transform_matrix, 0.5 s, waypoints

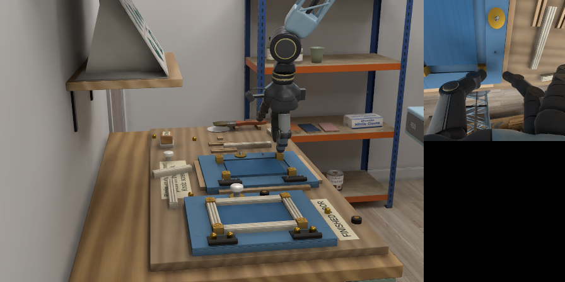R 548 -75 83, 2 -17 -99, 10 -98 17, 34, tips 0 -29 177, 30 125 157, 0 28 178, -30 124 157. Base. Camera 741 1293 507, 0 -95 -30, -100 1 -1
matrix: 0.995 0.096 0.017 0.548 0.098 -0.981 -0.169 -0.075 0.000 0.170 -0.985 0.083; gripper: 0.034; thumb: 0.000 -0.029 0.177; index: 0.030 0.125 0.157; middle: 0.000 0.028 0.178; ring: -0.030 0.124 0.157
base: 0.000 0.000 0.000

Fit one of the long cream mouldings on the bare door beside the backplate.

matrix: 0.995 0.096 0.015 0.583 0.097 -0.977 -0.188 -0.119 -0.003 0.188 -0.982 0.103; gripper: 0.037; thumb: 0.000 -0.031 0.176; index: 0.030 0.124 0.158
base: 0.000 0.000 0.001
